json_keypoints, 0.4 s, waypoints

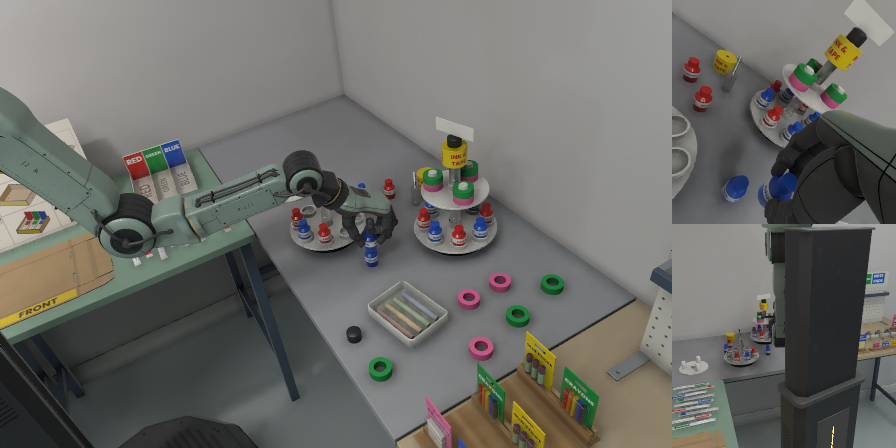R 643 -289 116, 1 0 -100, 93 -36 1, 23, tips 20 33 148, 31 76 150, 8 75 150, -13 50 71. Base. Camera 42 -989 893, 46 63 -62, 73 -67 -14
{"arm": {"points": [642.2, -288.3, 235.9, 622.9, -280.7, 115.8, 663.1, -296.4, 116.0], "thumb": [19.7, 33.1, 148.3], "index": [31.0, 76.2, 149.9], "middle": [7.6, 74.6, 149.7], "ring": [-13.4, 49.7, 71.3]}, "base": [0.0, 0.0, 0.000]}

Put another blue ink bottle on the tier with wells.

{"arm": {"points": [651.3, -213.6, 305.7, 638.2, -207.8, 185.6, 665.1, -218.5, 185.7], "thumb": [21.6, 53.2, 143.2], "index": [29.2, 65.0, 146.9], "middle": [7.7, 63.4, 145.7], "ring": [-13.4, 51.2, 67.3]}, "base": [0.1, 0.0, 0.000]}
